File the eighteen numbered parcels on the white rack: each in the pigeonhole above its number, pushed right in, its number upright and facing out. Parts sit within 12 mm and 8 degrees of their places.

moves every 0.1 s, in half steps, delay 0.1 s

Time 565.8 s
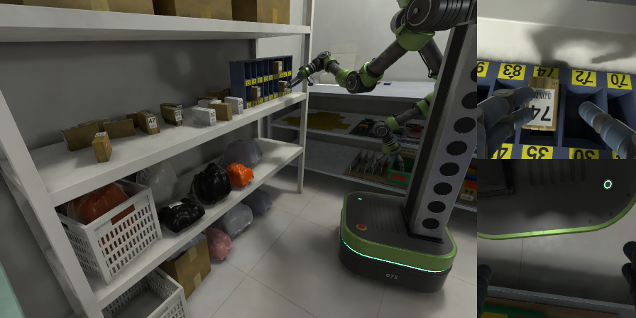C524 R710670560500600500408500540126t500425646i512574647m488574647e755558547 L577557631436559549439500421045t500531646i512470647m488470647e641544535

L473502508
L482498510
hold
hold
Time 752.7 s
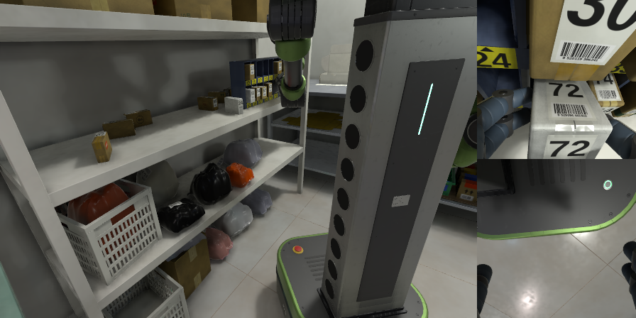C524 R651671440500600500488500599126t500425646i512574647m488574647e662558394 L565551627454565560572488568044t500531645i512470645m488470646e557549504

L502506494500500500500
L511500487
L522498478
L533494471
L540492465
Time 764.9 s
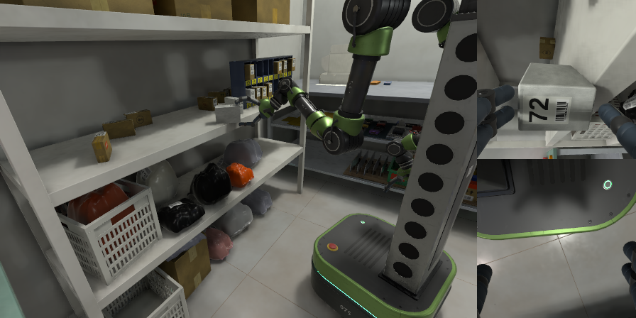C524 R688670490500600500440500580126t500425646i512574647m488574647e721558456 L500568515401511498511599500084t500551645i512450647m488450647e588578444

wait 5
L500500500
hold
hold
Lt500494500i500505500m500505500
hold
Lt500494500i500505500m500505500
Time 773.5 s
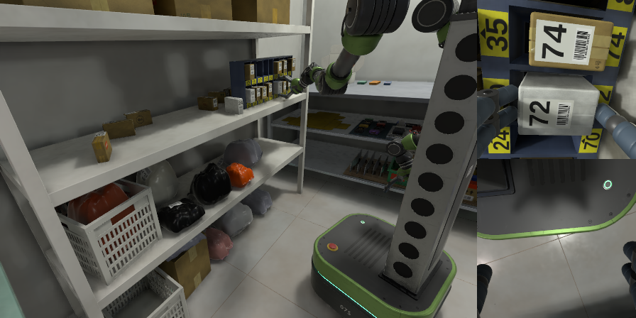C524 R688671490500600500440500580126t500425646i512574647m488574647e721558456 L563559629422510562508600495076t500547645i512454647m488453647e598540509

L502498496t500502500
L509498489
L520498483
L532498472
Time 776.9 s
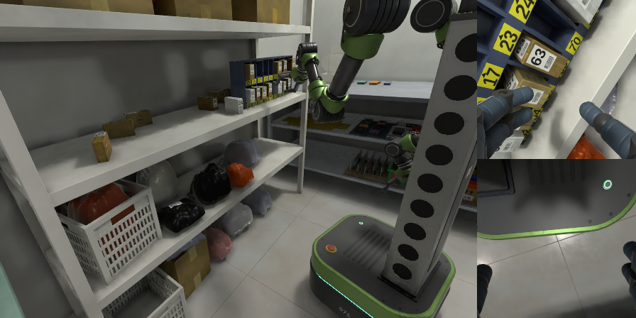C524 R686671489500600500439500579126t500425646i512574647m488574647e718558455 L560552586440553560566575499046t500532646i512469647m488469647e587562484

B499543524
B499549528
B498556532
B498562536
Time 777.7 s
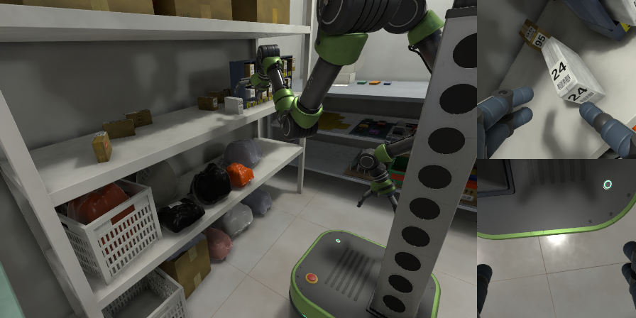C524 R646670465500600500426500568126t500425646i512574647m488574647e684558438 L505552539431553549565575511046t500532646i512469647m488469647e549562444

B497575543
B497574543
B497573542
B498570541
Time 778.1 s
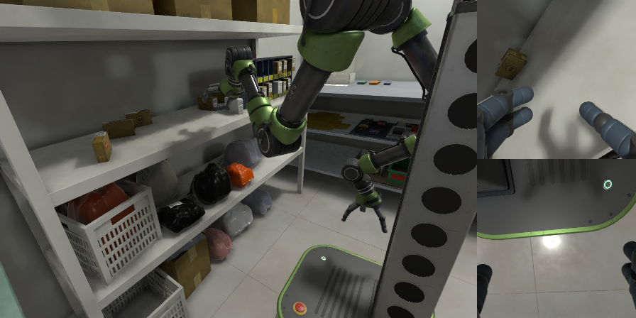C524 R621670445500600500419500558126t500425646i512574647m488574647e662558422 L472552501425553540563575519046t500532646i512469647m488469647e528562412

B498566538
B498561536
B498556532
B499549528
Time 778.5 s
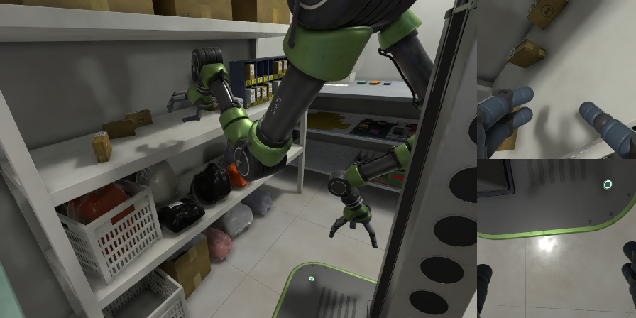C524 R600670424500600500413500549126t500425646i512574647m488574647e644558406 L446552463421553532561575526046t500532646i512469647m488469647e512562381

B499542524
B500533520
B500525515
B500516509
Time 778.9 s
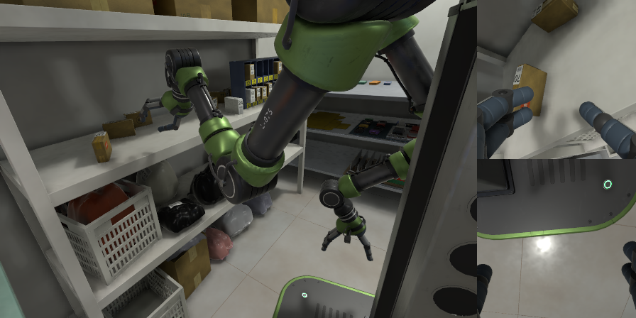C524 R588670408500600500409500542126t500425646i512574647m488574647e633558395 L431552435419553526559575531046t500532646i512469647m488469647e503562360

hold
hold
hold
hold
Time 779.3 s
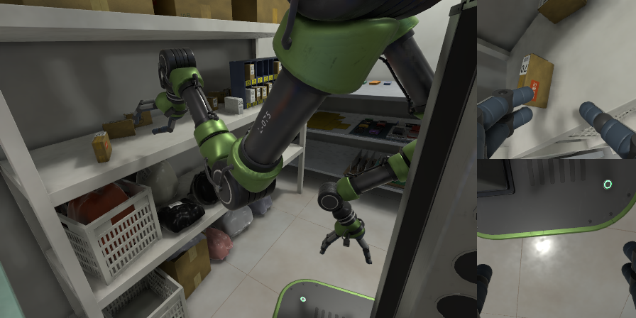C524 R586670406500600500409500541126t500425646i512574647m488574647e631558392 L429552431419553525558575531046t500532646i512469647m488469647e501562355

hold
hold
L489498494503500497500
L474496495509500492500
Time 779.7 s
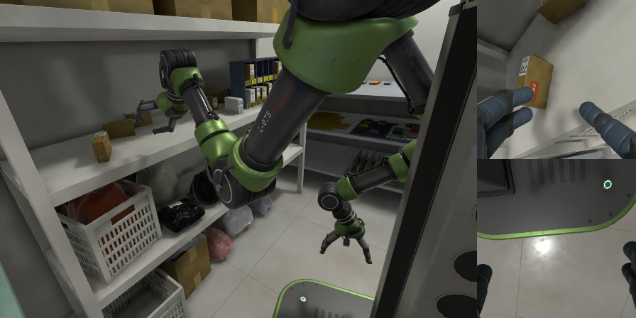C524 R586670406500600500409500541126t500425646i512574647m488574647e631558392 L429552432419553525558575531046t500532646i512469647m488469647e501562355

L449494490515500483500
L426492487521498473500
L398488481525498464500
L380486476529500455500
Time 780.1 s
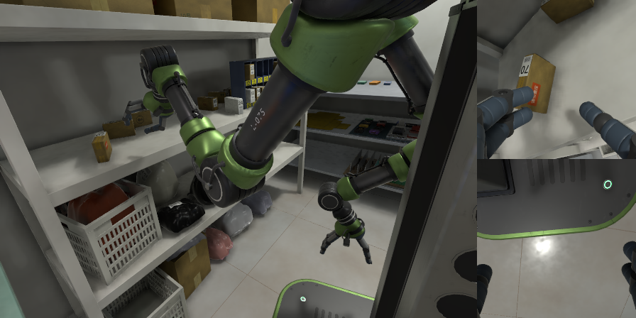C524 R586671406500600500409500541126t500425646i512574647m488574647e631558392 L420552431425559529566566537046t500532646i512469647m488469647e496560355

L374486474533500452500
L380492474533500452500
L401500478530500459500
L423508484525500466500
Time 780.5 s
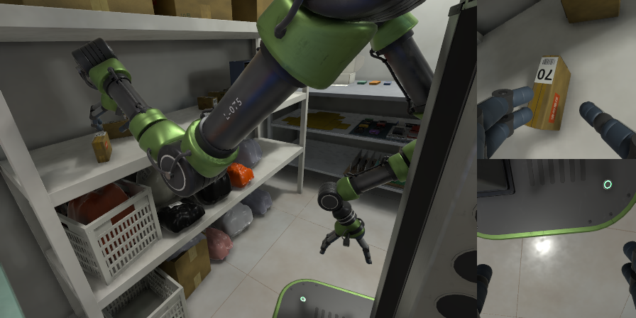C524 R586670406500600500409500541126t500425646i512574647m488574647e631558392 L400551427442571540580538547046t500532646i512469647m488469647e478551353

L449512490519500473500
L468512495514500481500
L485508497
hold
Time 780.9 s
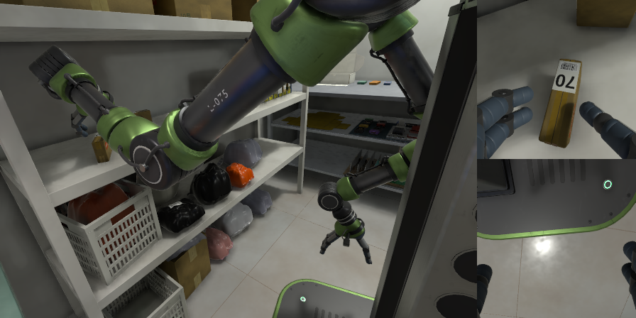C524 R586670406500600500409500541126t500425646i512574647m488574647e631558392 L391553426454575548584520550046t500532646i512469647m488469647e469544349

L500500500502500500500
hold
hold
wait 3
L502500502
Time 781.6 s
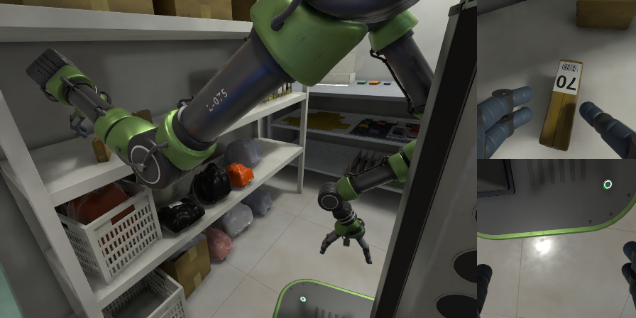C524 R586670406500600500409500541126t500425646i512574647m488574647e631558392 L391553426455574549584518550046t500532646i512469647m488469647e468544349

hold
hold
hold
L500510502
L501524504
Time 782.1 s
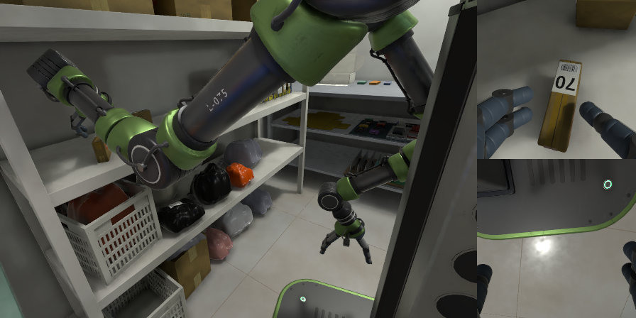C524 R586670406500600500409500541126t500425646i512574647m488574647e631558392 L391554427455574549584518550046t500532646i512469647m488469647e468544349

L499538506
L500544508
L497540507
L499536506
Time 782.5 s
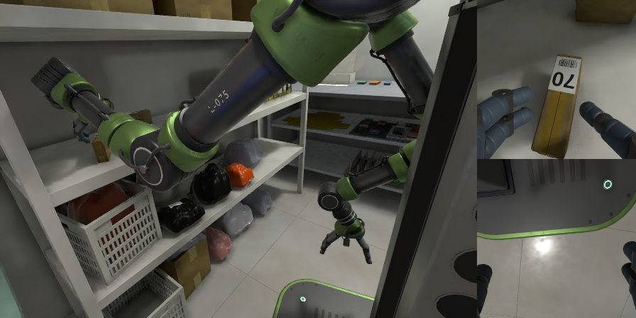C524 R586670406500600500409500541126t500425646i512574647m488574647e631558392 L391559428455574549585518550046t500532646i512469647m488469647e469545349

hold
L502510502
L502502500
hold
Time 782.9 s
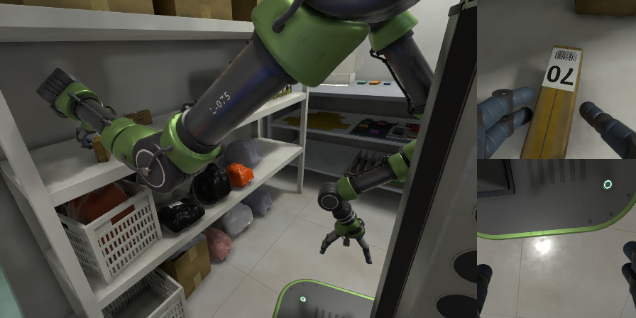C524 R586670406500600500409500541126t500425646i512574647m488574647e631558392 L390564429455574549585518550046t500532646i512469647m488469647e470546349

hold
hold
Lt500495500i500505500m500506500
hold
Lt500494500i500505500
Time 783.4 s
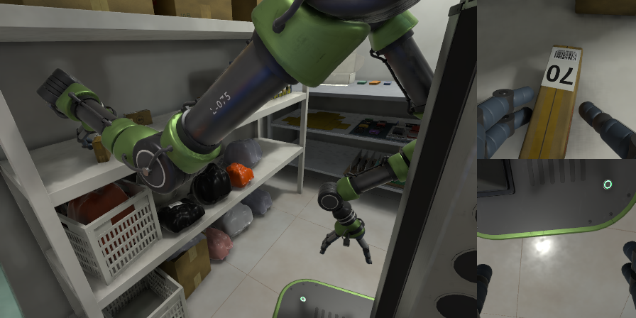C524 R586670406500600500409500541126t500425646i512574647m488574647e631558392 L390564429455574549585518550042t500530646i512471647m488471647e470546349

Lt500494500i500505500m500506500
Lt500494500i500505500m500506500
Lt500494500i500505500m500506500
Lt500500499i500505500m500501500
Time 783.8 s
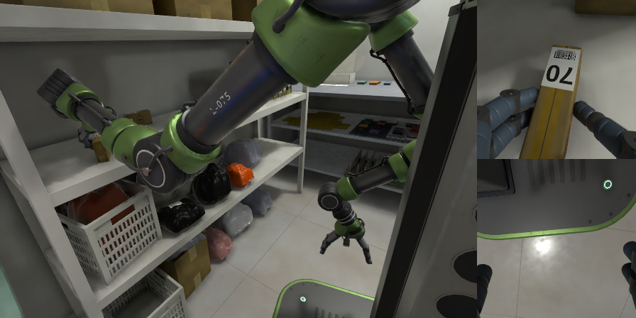C524 R586670406500600500409500541126t500425646i512574647m488574647e631558392 L390564429455574549585518550031t500524646i512476647m488476647e470546349

Lt500496498i500502499m500504498
Lt500492497i500505498m500507498
Lt500488496i500506497m500509497
Lm500508498
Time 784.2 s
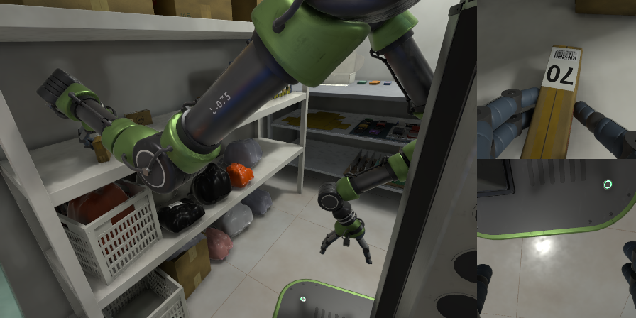C524 R586670406500600500409500541126t500425646i512574647m488574647e631558392 L390564429455574549585518550029t500524645i512477646m488478647e470546349

Lt500489497
Li500507499
hold
hold
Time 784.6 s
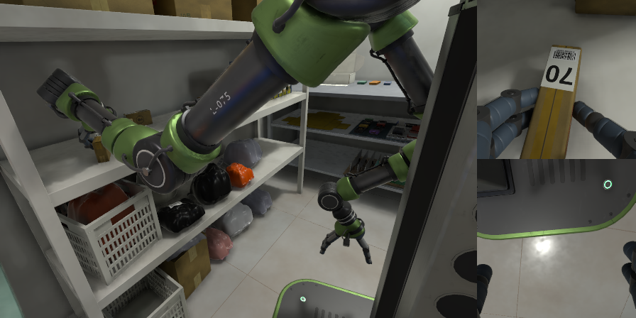C524 R586670406500600500409500541126t500425646i512574647m488574647e631558392 L390564429455574549585518550028t500523645i512477646m488478647e470546349

L502484500
L504470501500502500500
L512460510500506500500
L523460520500510500500
